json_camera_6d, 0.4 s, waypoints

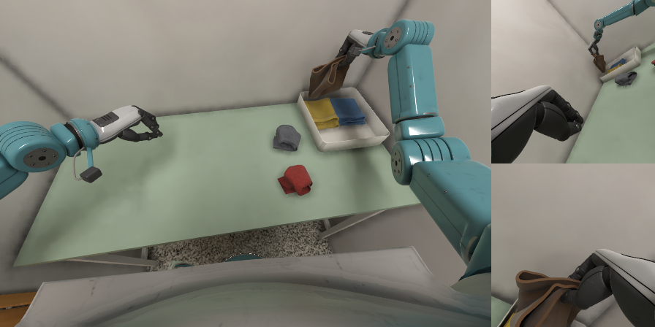R 317 -346 601, -16 18 97, 3 -98 19, 5, tips 14 29 125, 21 48 125, 4 49 126. L -245 -82 480, 27 14 95, -51 86 2, 0, tips 14 -42 123, 23 -50 126, 4 -50 126. Base. Head -5 58. Camera 1350, 0 -53 -85
{"right": {"position": [0.317, -0.346, 0.601], "rotation": [-0.987, -0.062, -0.146, 0.034, -0.981, 0.190], "gripper": 0.005, "thumb": [0.014, 0.029, 0.125], "index": [0.021, 0.048, 0.125], "middle": [0.004, 0.049, 0.126]}, "left": {"position": [-0.245, -0.082, 0.480], "rotation": [0.813, 0.494, -0.307, -0.514, 0.857, 0.017], "gripper": 0.000, "thumb": [0.014, -0.042, 0.123], "index": [0.023, -0.050, 0.126], "middle": [0.004, -0.050, 0.126]}, "base": [0.000, 0.000, 0.000], "head": [-0.086, 1.014]}

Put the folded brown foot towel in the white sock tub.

{"right": {"position": [0.324, -0.354, 0.632], "rotation": [-0.987, -0.063, -0.149, 0.037, -0.985, 0.167], "gripper": 0.000, "thumb": [0.019, 0.069, 0.108], "index": [0.018, 0.027, 0.114], "middle": [0.006, 0.036, 0.118]}, "left": {"position": [-0.246, -0.082, 0.480], "rotation": [0.813, 0.494, -0.308, -0.514, 0.857, 0.017], "gripper": 0.000, "thumb": [0.014, -0.043, 0.122], "index": [0.022, -0.049, 0.125], "middle": [0.005, -0.050, 0.124]}, "base": [0.000, 0.000, 0.000], "head": [-0.087, 1.013]}
